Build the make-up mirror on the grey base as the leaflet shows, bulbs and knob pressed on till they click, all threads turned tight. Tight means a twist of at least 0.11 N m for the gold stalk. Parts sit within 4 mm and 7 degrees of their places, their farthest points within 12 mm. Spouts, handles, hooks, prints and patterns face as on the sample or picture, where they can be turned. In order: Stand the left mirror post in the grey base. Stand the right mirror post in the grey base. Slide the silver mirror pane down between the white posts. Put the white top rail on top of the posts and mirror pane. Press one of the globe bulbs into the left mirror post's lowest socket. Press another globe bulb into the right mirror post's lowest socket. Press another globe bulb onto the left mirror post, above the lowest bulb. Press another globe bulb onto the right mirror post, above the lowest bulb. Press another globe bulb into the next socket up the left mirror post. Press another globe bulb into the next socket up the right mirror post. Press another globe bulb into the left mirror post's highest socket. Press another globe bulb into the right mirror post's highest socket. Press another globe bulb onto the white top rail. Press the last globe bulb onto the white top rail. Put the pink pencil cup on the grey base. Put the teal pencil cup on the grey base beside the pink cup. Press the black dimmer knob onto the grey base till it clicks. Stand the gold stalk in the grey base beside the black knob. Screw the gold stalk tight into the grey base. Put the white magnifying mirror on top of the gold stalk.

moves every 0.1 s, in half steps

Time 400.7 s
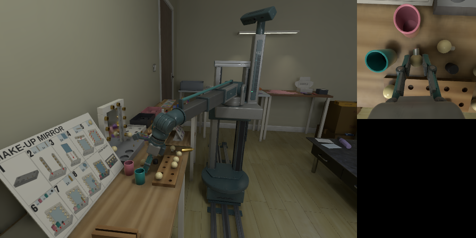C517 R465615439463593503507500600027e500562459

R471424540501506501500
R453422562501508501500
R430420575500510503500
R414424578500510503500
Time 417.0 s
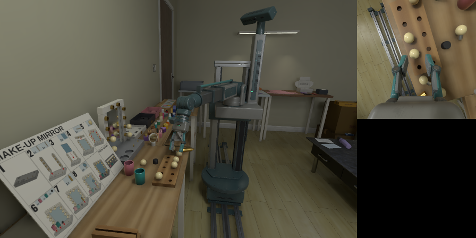C517 R499603459481589458409500542040e524553504

R512504492499494501500
hold
hold
hold
R499510499
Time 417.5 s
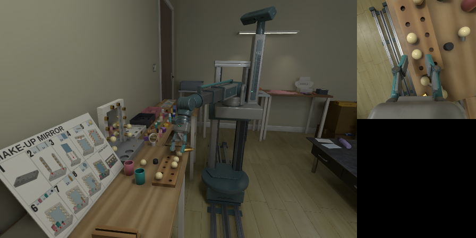C517 R500603459481588457409500540040e525553504

R496522496
R495540491
R493550487
R495548486
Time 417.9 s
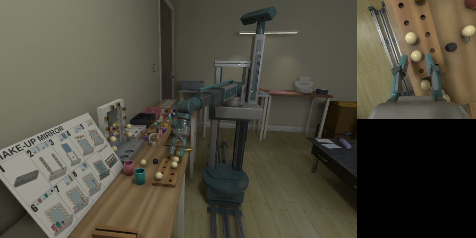C517 R499609458481588457409500541040e524558503

R495540488
R497524494
R497510497500500500460
hold
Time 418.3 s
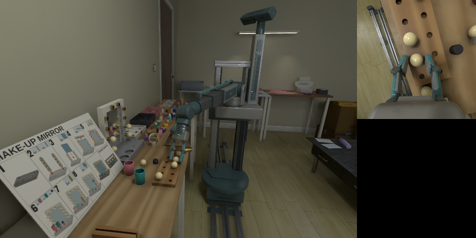C517 R499614456481588457409500541040e523562501

hold
hold
hold
hold
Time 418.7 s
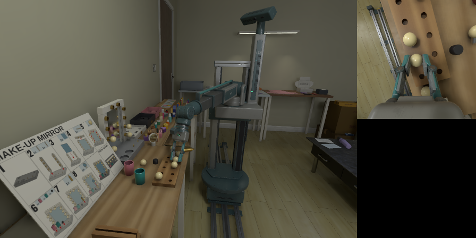C517 R498614456481588457409500540027e523562501

hold
hold
R500498500
R500488500
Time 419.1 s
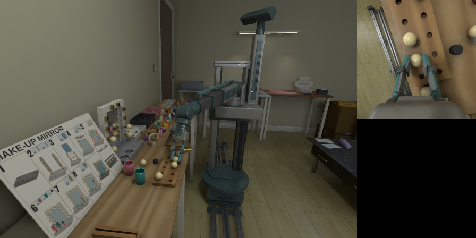C517 R498614456481588457409500540026e523562501

R500474500
R493456501503494506500
R482444501507488513500
R459446502517476528500
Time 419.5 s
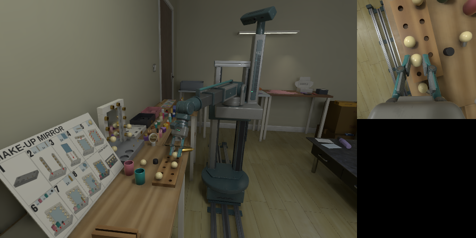C517 R497607456479589458407495536026e523557501

R436454504529464541500
R413458506543448556500
R395458510555438566500
R384454509566432569500
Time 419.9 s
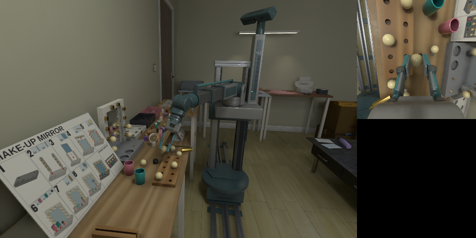C517 R482599457461588472408460502026e519550495

R376450510576430568500
R374450510584430565500
R374450510589432562500
R374450510595436557500
